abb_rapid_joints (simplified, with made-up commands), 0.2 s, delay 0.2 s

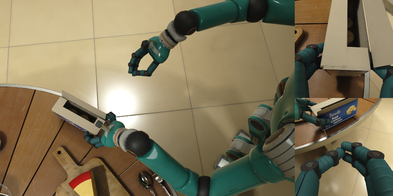R joints 97 10 -44 74 54 -62 94, 573 259 156, 30 70 -64, 92 -40 0, 0, tips 0 -6 145, 12 3 146, -12 3 146. L joints 35 34 30 112 -151 81 -87, 574 478 65, 75 11 -65, 16 -99 1, 56, tips 0 40 146, 12 -33 147, -12 -33 147. Torso joints 374. Camera 267 566 1043, 22 -27 -94, -78 -62 -1
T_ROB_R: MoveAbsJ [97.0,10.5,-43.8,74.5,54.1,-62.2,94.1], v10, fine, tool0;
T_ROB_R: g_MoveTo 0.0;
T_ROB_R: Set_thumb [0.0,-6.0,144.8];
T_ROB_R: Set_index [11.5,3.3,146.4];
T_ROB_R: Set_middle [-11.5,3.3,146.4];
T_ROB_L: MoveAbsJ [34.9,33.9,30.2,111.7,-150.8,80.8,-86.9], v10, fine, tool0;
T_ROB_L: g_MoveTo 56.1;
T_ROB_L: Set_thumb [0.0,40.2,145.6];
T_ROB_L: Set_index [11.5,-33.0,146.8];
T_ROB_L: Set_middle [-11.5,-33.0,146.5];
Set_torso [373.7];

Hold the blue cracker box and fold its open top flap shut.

T_ROB_R: MoveAbsJ [97.1,10.5,-43.8,74.6,54.1,-62.4,94.1], v10, fine, tool0;
T_ROB_R: g_MoveTo 0.2;
T_ROB_R: Set_thumb [0.0,-4.7,144.0];
T_ROB_R: Set_index [11.5,1.8,145.9];
T_ROB_R: Set_middle [-11.5,1.8,145.9];
T_ROB_L: MoveAbsJ [31.8,31.4,28.7,123.1,-147.0,85.8,-86.9], v300, fine, tool0;
T_ROB_L: g_MoveTo 41.1;
T_ROB_L: Set_thumb [0.0,28.6,144.7];
T_ROB_L: Set_index [11.5,-23.9,145.3];
T_ROB_L: Set_middle [-11.5,-23.9,145.3];
Set_torso [372.6];
